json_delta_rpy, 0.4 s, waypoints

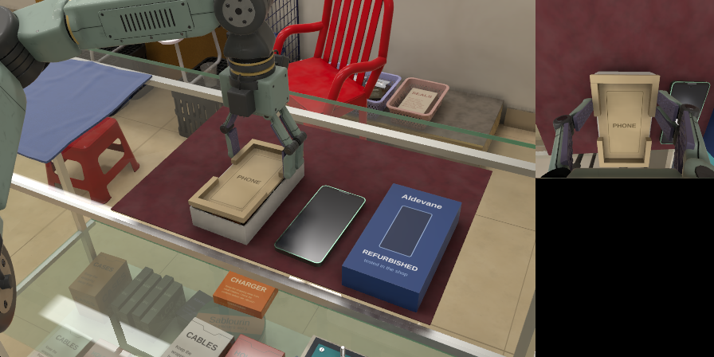R 651 -152 960, -2 -4 -100, -2 -100 4, 93. Camera 29 -542 1498, 67 41 -62, 48 -87 -6

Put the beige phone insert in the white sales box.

{"arm": {"position": {"x": -0.5, "y": -1.1, "z": -3.6}, "rotation": {"roll": 2.2, "pitch": -1.1, "yaw": 0.0}, "grip": 0.71}}
